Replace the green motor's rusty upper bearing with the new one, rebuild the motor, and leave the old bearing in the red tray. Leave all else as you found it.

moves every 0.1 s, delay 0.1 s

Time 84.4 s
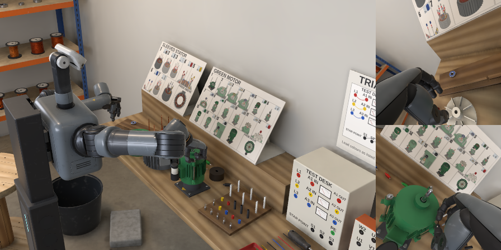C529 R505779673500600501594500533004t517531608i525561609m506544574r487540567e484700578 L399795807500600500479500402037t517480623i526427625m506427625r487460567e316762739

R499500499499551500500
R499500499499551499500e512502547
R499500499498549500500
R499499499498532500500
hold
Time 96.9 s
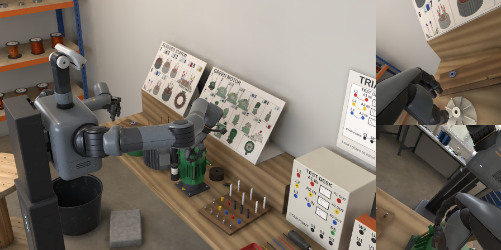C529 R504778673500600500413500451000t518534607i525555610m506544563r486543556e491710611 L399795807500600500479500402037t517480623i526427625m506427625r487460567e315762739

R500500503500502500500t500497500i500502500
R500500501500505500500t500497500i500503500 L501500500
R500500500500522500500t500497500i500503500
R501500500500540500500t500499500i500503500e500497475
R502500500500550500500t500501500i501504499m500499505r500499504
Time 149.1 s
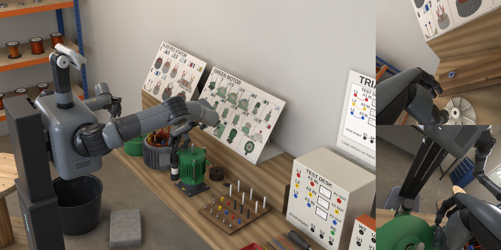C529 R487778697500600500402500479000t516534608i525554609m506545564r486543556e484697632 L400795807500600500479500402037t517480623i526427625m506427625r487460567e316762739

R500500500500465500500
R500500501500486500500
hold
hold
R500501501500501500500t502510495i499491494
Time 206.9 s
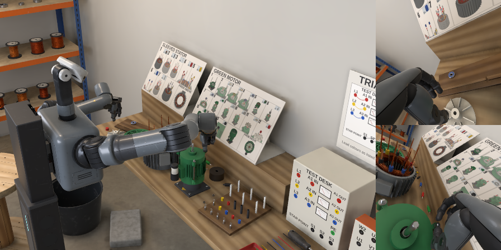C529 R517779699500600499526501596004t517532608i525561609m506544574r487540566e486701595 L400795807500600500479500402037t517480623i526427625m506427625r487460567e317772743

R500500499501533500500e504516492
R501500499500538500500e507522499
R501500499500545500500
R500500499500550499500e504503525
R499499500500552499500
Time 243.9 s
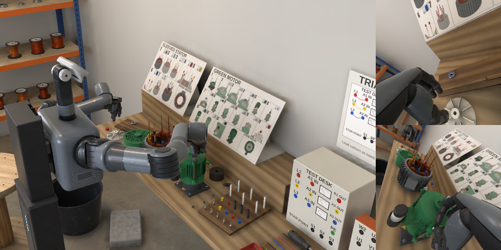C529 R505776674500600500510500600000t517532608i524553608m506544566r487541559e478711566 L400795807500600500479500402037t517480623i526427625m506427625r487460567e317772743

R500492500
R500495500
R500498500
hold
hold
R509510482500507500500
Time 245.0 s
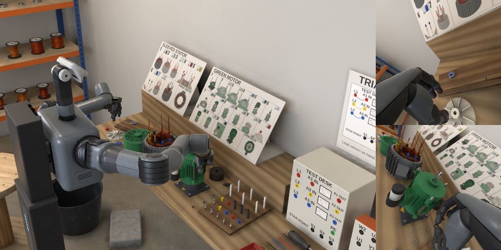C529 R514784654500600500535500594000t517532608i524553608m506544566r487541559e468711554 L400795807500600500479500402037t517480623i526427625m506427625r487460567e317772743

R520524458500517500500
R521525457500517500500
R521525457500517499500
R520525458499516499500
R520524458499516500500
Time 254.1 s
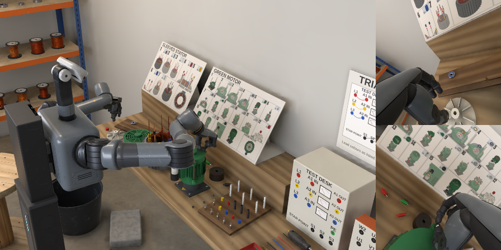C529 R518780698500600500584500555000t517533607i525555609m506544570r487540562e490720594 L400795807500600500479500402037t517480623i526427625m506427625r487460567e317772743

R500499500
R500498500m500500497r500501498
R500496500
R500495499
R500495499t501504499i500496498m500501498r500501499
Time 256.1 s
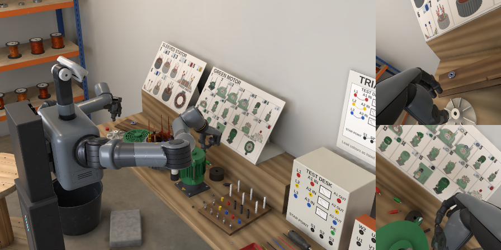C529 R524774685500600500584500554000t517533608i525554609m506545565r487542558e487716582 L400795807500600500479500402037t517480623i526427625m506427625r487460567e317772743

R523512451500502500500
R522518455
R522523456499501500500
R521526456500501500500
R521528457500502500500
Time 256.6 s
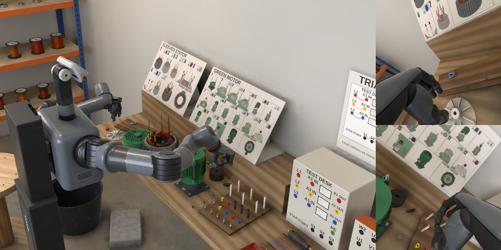C529 R536784660500600500585500552000t517533608i525554609m506545565r487542558e479717566 L400795807500600500479500402037t517480623i526427625m506427625r487460567e317772743

R520528458
R520529458500501500500
R520528459500501500500
R520528458500502500500
R520529457e495501494
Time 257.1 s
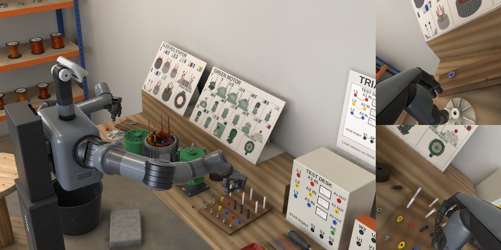C529 R546797640500600500586500550000t517533608i525554609m506545565r487542558e474718559 L400795807500600500479500402037t517480623i526427625m506427625r487460567e317772743

R520528458
R521527458500501499500
R520529457500502500500
R519529460500502500500
R516528468t501505497i500497499
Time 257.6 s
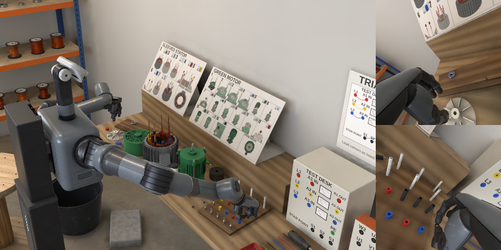C529 R558814614500600500588500548000t517533608i525554609m506545565r487542558e473722558 L400795807500600500479500402037t517480623i526427625m506427625r487460567e317772743

R511526477
R506518488
R502511496
R500508499
R500507500
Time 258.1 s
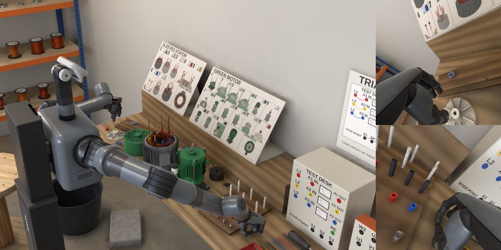C529 R561824608500600500588500548000t517534607i525555610m506545565r487542558e475726559 L400795807500600500479500402037t517480623i526427625m506427625r487460567e317772743

R500504500
hold
hold
Rt501502499i500498499
Rt500501500i500500501
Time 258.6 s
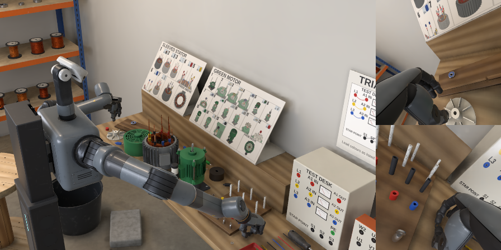C529 R561824608500600500588500548000t517534607i525554610m506545565r487542558e475727559 L400795807500600500479500402037t517480623i526427625m506427625r487460567e317772743

Rt500499500i500501500
Rt500498500i500502500
Rt500497500i500503500
Rt500496500i500504501
Rt500493500i501510500m500499504r500499503
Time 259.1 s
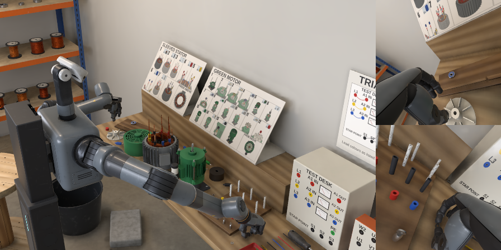C529 R561825608500600500588500548002t517531607i525556609m506545565r487542558e475727559 L400795807500600500479500402037t517480623i526427625m506427625r487460567e317772743

Rt500493501i501511500m500499507r500499505
Rt500497500i501510500m500499507r500499506
Rt500501500m500500506r500499505
Ri500502500m500500504r500500504
Ri500497500m500500502r500500502
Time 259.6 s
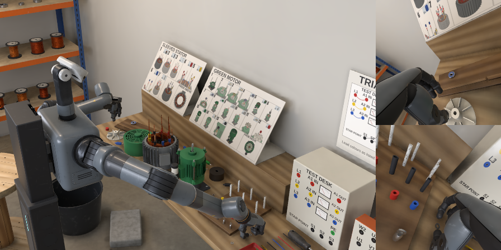C529 R561825608500600500588500548011t517527607i526567608m506544574r487540566e475727559 L400795807500600500479500402037t517480623i526427625m506427625r487460567e317772743

Rt501502499i500495499m500500497r500500498
hold
R500497500t501503499i500497499r500500497
R500491500t500502500i500498500m500500497r500500497
R497481505500502500500t500502500m500500497r500500497
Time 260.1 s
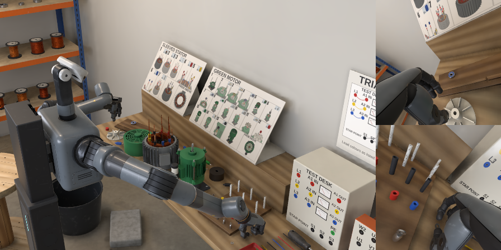C529 R561824608500600500588500548007t518530606i525562607m506544571r487540563e475727559 L400795807500600500479500402037t517480623i526427625m506427625r487460567e317772743

R490473512500504500500i500498500m500500497r500500497
R483467521500505500500t499499501i500502501m500500506r500500505
R477466527500507500500
R475465530500508500500
R474465531500509500500
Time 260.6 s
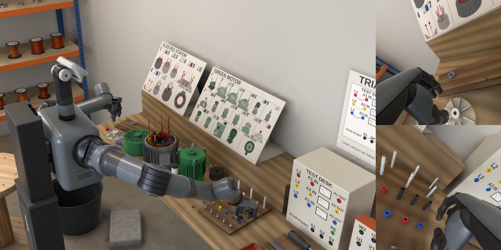C529 R551806619500600500593500538007t517530607i525563608m506543575r487540566e470719554 L400795807500600500479500402037t517480623i526427625m506427625r487460567e317772743

R474465531500508500500
R474465531500508501500
R475465531500508501500
R475465531499509501500e504491506
R474466531499508500500
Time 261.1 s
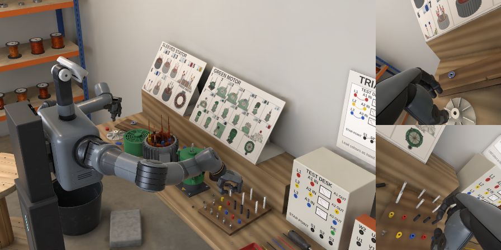C529 R538788636500600500598500522007t517530607i525563608m506544575r487540567e469714555 L400795807500600500479500402037t517480623i526427625m506427625r487460567e317772743

R474465532500508500500
R474466531500508501500
R475465531500509501500
R475466531499509500500
R473467533499508500500
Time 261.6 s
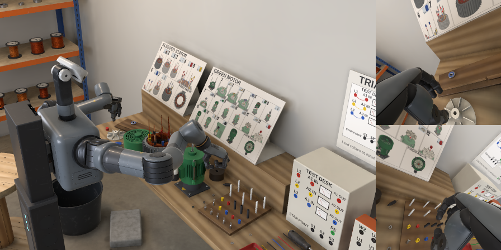C529 R524769653500600500600500506007t517530607i525563608m506544575r487540567e476712563 L400795807500600500479500402037t517480623i526427625m506427625r487460567e317772743

R472473534500508500500e519495532
R469481537500509501500e521495539
R467492540499509501500e522498545
R466501541499509500500
R467509540500508500500
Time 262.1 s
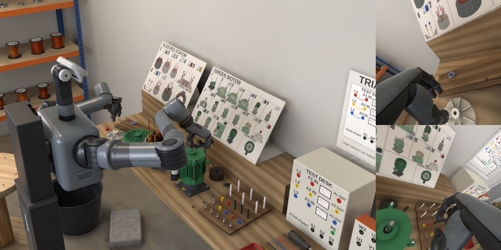C529 R509761671500600500600500491007t517530607i525563608m506544575r487540567e484711578 L400795807500600500479500402037t517480623i526427625m506427625r487460567e317772743

R468514539500508500500
R467516539500508500500e507496554
R467518539500508500500e499482556
R473518532500507500500e494479548
R483520519500505500500e495489530
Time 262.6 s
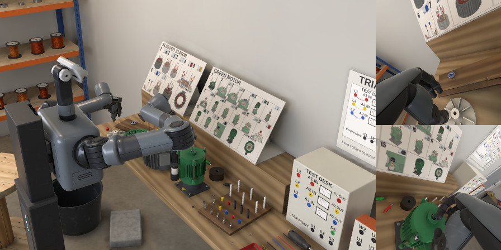C529 R490770693500600499597500475007t517530607i525563608m506544575r487540567e489708613 L400795807500600500479500402037t517480623i526427625m506427625r487460567e317772743

R493516508e498499514
hold
hold
hold
R499500500
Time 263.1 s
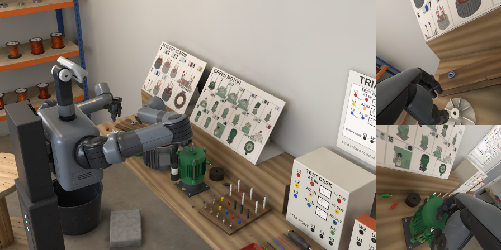C529 R489774695500600500596500473007t517530607i525563608m506544575r487540567e488708617 L400795807500600500479500402037t517480623i526427625m506427625r487460567e317772743

hold
R500501500
R501506499
R500511499
R500511500
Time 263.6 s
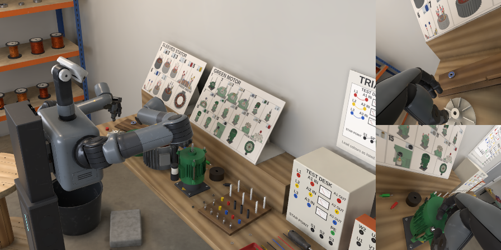C529 R489776695500600500596500473007t517530607i525563608m506544575r487540567e488709617 L400795807500600500479500402037t517480623i526427625m506427625r487460567e317772743

R500509500
R500507500
R499506500
R500504500
hold
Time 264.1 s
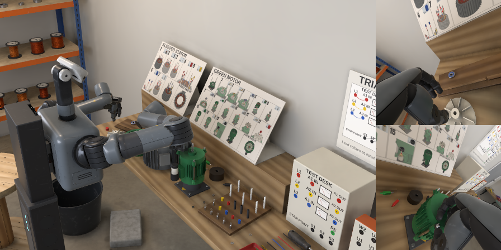C529 R489780695500600500596500473007t517530607i525562608m506544575r487540567e489711618 L400795807500600500479500402037t517480623i526427625m506427625r487460567e317772743

hold
Rt500506500i499496501
hold
Rt500501500
Rt501499500i500496501
Ri499496500
Ri499496501
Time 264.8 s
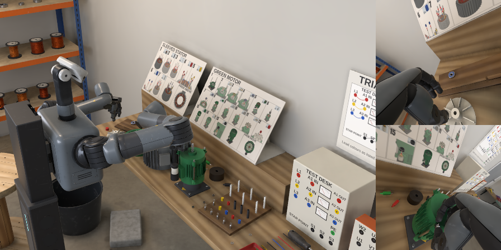C529 R489780695500600500596500473002t517531608i525556608m506544575r487540567e489711617 L400795807500600500479500402037t517480623i526427625m506427625r487460567e317772743

Ri500496500
Ri500496501
Rt500503499i500499500
Rt500506498i500498498m500500497r500500497
hold
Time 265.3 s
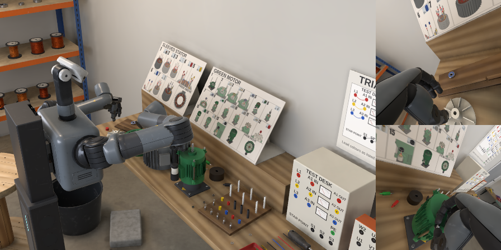C529 R489780695500600500596500473001t518530608i524553609m506544575r487540567e489711617 L400795807500600500479500402037t517480623i526427625m506427625r487460567e317772743

Rt501507498i500497498m500500497r500500497
Rt501505498m500500497r500500497
Rm500500497r500500497
Rm500500497r500500497
hold
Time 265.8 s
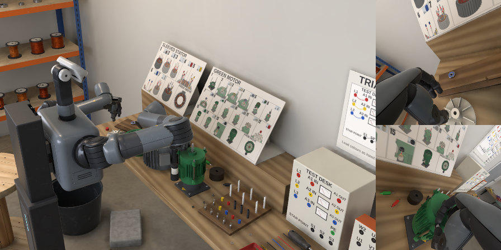C529 R489780695500600500596500473000t517532608i525554609m506544569r487540561e489711617 L400795807500600500479500402037t517480623i526427625m506427625r487460567e317772743

R500499499m500500497r500501498
R500497499
R500496500
R500495500i500496498m500501498r500501499
R500494500
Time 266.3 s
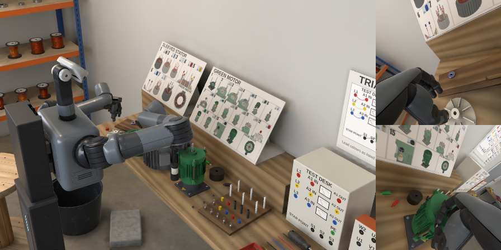C529 R489779695500600500596500473000t517533608i525554609m506544566r487541559e489710617 L400795807500600500479500402037t517480623i526427625m506427625r487460567e317772743

R500495500r500501499
R500496500
R500495500i500496498
R500494500
R500493500
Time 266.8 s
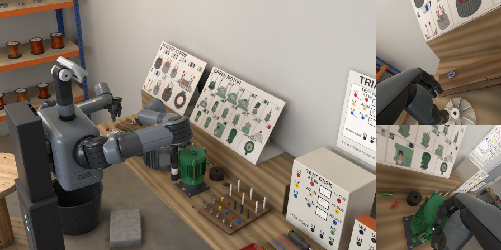C529 R489776695500600500596500473000t517533608i525554609m506545565r487542558e488709617 L400795807500600500479500402037t517480623i526427625m506427625r487460567e317772743

R500492500
R500493500
hold
hold
hold
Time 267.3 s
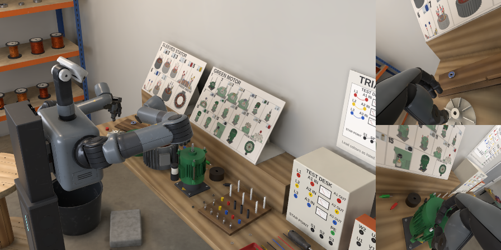C529 R489773695500600500596500473000t517533608i525554609m506545565r487542558e488708616 L400795807500600500479500402037t517480623i526427625m506427625r487460567e317772743

R508488487500498500500
R517478474500497500500e499486464
R525482462500496500500
R529494456500496500500
R531500454500496500500
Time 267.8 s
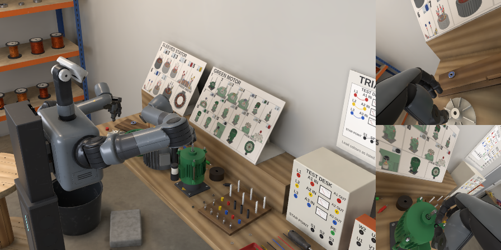C529 R498767681500600500598500479000t517533608i525554609m506545565r487542558e487705598 L400795807500600500479500402037t517480623i526427625m506427625r487460567e317772743

R531501455500497500500
R531500455500497500500e484500449
R531500454500496500500e479498451
R530504454500496500500
R529510455500496500500
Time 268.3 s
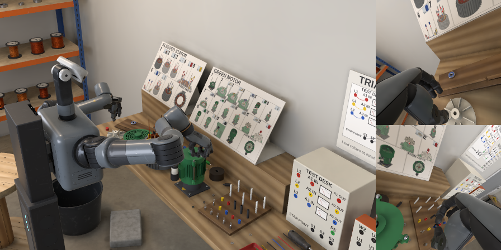C529 R515768656500600500599500486000t517533608i525554609m506545565r487542558e478706570 L400795807500600500479500402037t517480623i526427625m506427625r487460567e317772743

R529517458500496500500t501504499i500495497
R528524461500496500500
R525530463500497500500
R523534465500497500500
R523536466500496499500
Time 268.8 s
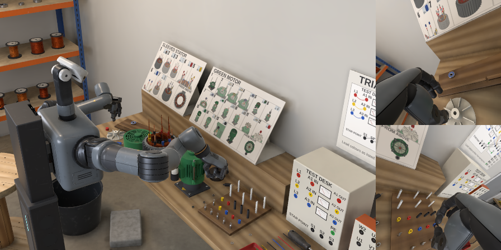C529 R529781635499600500600501493000t517533608i525554609m506545565r487542558e469709556 L400795807500600500479500402037t517480623i526427625m506427625r487460567e317772743

R522536467500496499500
R522536467500497500500
R522537467501497500500
R523537467501496499500
R523537466500496499500
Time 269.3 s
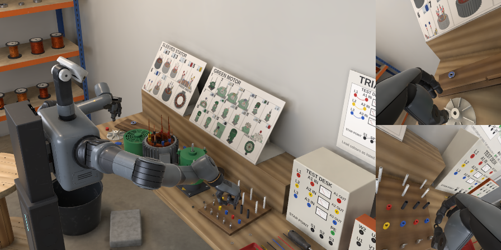C529 R541801617500600500600500500000t517533608i525554609m506545565r487542558e466713552 L400795807500600500479500402037t517480623i526427625m506427625r487460567e317772743

R522537466500497500500
R521536468501497500500e507507505
R517535474501497500500e509510506
R513530483500498499500e509512506
R506522491
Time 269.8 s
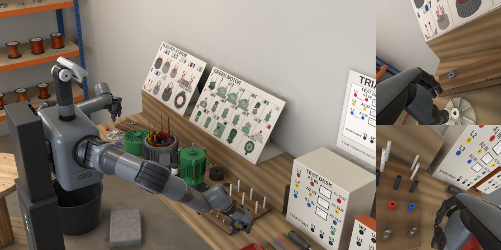C529 R551820602500600500600501506000t517533608i525554609m506545565r487542558e470718555 L400795807500600500479500402037t517480623i526427625m506427625r487460567e317772743

R502512498
R500508500
R499507500
R500504500
hold
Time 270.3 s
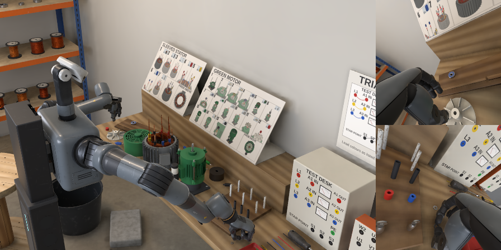C529 R552825601500600500600500506000t517533608i525554609m506545565r487542558e472721556 L400795807500600500479500402037t517480623i526427625m506427625r487460567e317772743

hold
Rt501502500i500498499
Rt500500501i500499500
Rt500499500i500501500
Rt500498500i500502500
Rt500497500i500503500
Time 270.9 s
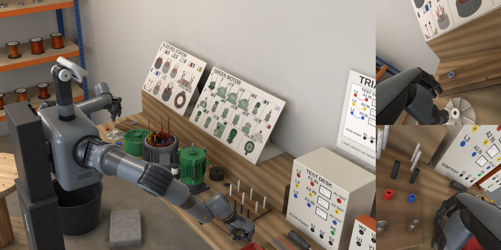C529 R552825601500600500600500506000t517533608i525554609m506545565r487542558e472721556 L400795807500600500479500402037t517480623i526427625m506427625r487460567e317772743

Rt500496500i500504500
Rt500493500i501509500m500499504r500499503
Rt500493501i501509500m500500506r500499505
Ri501509500m500500506r500499505
Rm500500506r500499505
